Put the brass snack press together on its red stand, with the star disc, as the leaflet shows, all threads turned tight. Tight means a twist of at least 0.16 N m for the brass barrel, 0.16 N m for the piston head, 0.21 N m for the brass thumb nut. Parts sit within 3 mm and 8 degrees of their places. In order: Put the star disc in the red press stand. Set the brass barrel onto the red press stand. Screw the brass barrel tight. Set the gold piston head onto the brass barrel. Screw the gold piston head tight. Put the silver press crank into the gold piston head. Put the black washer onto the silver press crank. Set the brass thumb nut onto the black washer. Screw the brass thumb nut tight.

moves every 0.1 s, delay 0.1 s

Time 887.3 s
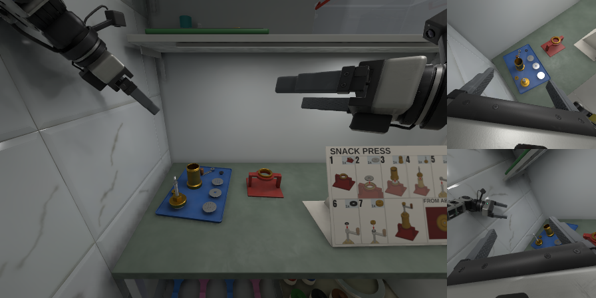C525 R529508320427507568567531568110e607565275 L451517355533573560568526431110e471477261 E500525

hold
B500500497
B500500490
B500500481
B500500471
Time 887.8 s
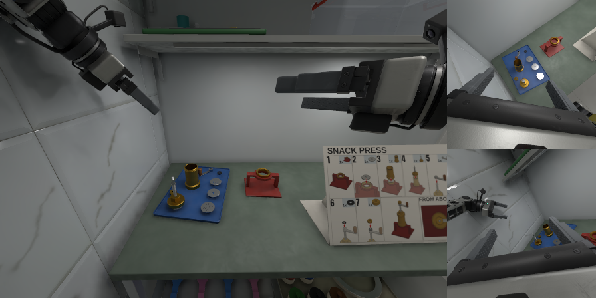C525 R529508320427507568567531568110e607565276 L451517355533573560568526431110e471477261 E500525

R501500500 L501500500 B500500461
B500500453
B500500445
L501500500 B500500438
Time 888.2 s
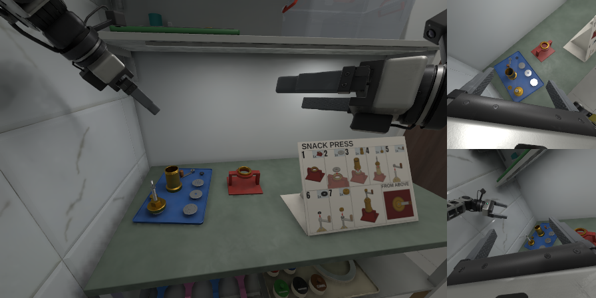C525 R529508320427507568567531568110e606565277 L451517355533573560568526431110e470477261 E500525

R501500499 B500500432
B500500427
B500500422
L501500500 B500500420
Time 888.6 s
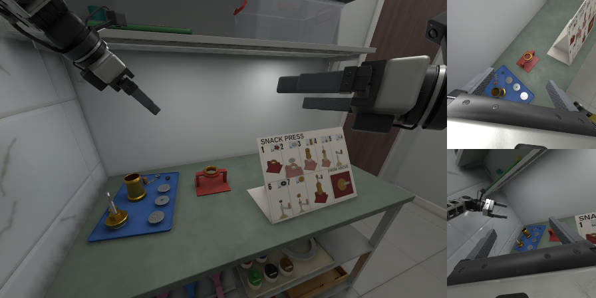C525 R530508320427507568567531568110e606565278 L451517355533573560568526431110e470477260 E500525

B500500418
B500500418
B500500419
B500500421
